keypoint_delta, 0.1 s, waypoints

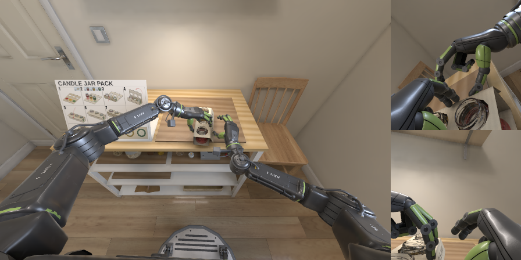R 110 444 463, -40 47 79, 35 -71 60, 61, tips 16 9 124, 24 85 125, 6 85 125, -10 40 66, -21 39 60. L 31 457 466, 34 94 7, -92 35 -17, 74, tips 15 -1 124, 23 -90 126, 6 -91 125, -10 -40 66, -21 -39 59. Base. Head 2 46. Camera 532, 0 72 70, 100 0 0

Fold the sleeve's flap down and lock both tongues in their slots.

R502508500497505495503496503t503494500i500500500m500500500l500501499 L501500499517494502487503497t503491501i500500500m500499500r500500500l500500500 B500500500 E501500
